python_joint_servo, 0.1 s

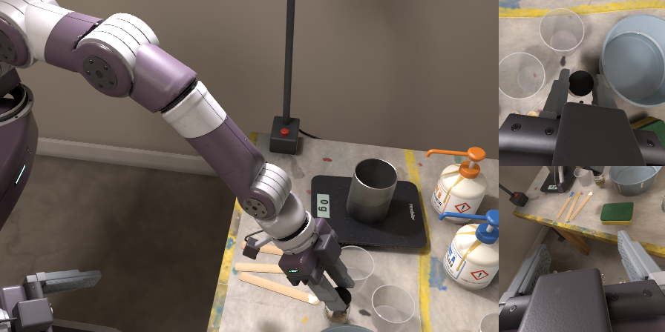R joints 30 -2 46 132 -73 -59 19, 370 -158 210, 66 56 -50, 53 -82 -21, 94. L joints -17 57 20 57 1 7 -1, 688 1 88, 59 -18 -78, -29 -96 0, 34. Torso joints 738. Camera 598 -463 839, -9 69 -72, 99 15 2
right.servo_j([0.529, -0.030, 0.803, 2.296, -1.273, -1.028, 0.326])
right.gripper.move(0.094)
left.servo_j([-0.290, 1.001, 0.352, 0.991, 0.023, 0.126, -0.021])
left.gripper.move(0.034)
torso.move(0.738)

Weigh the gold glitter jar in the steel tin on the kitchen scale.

right.servo_j([0.530, -0.031, 0.804, 2.297, -1.273, -1.028, 0.326])
left.servo_j([-0.286, 0.909, 0.338, 1.036, -0.001, 0.188, 0.006])
left.gripper.move(0.000)
